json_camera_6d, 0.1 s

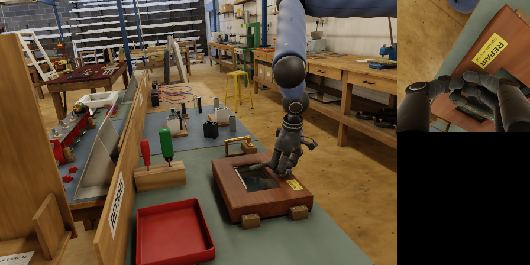R 299 133 954, 6 84 54, -75 39 -53, 0, tips 0 -12 159, 15 8 159, -15 9 160. Base. Camera 494, -9 -93 -35
{"arm": {"position": [0.299, 0.133, 0.954], "rotation": [0.654, 0.373, -0.658, -0.755, 0.390, -0.528], "gripper": 0.000, "thumb": [0.000, -0.012, 0.159], "index": [0.015, 0.008, 0.159], "middle": [-0.015, 0.009, 0.160]}, "base": [0.000, 0.000, 0.000]}

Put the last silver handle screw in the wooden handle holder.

{"arm": {"position": [0.299, 0.133, 0.953], "rotation": [0.654, 0.373, -0.658, -0.754, 0.391, -0.528], "gripper": 0.002, "thumb": [0.000, -0.014, 0.159], "index": [0.015, 0.011, 0.159], "middle": [-0.015, 0.012, 0.160]}, "base": [0.000, 0.000, 0.000]}
